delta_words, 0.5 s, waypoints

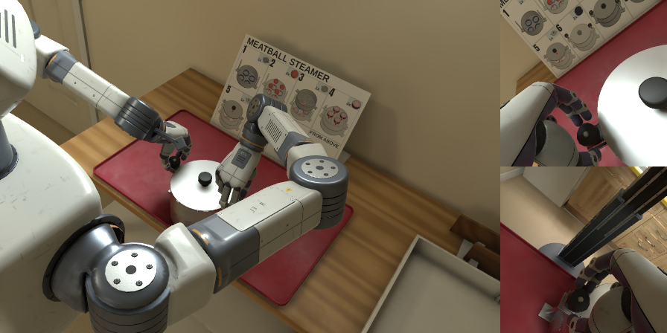R 71 823 698, 0 100 0, -54 0 -84, 36, tips 15 21 124, 24 71 126, 6 72 125, -10 40 66, -21 39 60. L -91 824 814, 0 100 0, -54 0 -84, 37, tips 15 -21 124, 24 -73 125, 7 -72 125, -10 -40 66, -22 -39 59. Base. Camera 952, 9 71 70, 99 -12 0

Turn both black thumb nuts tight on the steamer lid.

R right 1 near 1 cw 1 close 28t502524495i498482497m500484497r500500498l500501498 L right 1 down 2 cw 1 close 29t502475494i498516497m499514497r500500497l501500498 B500500500
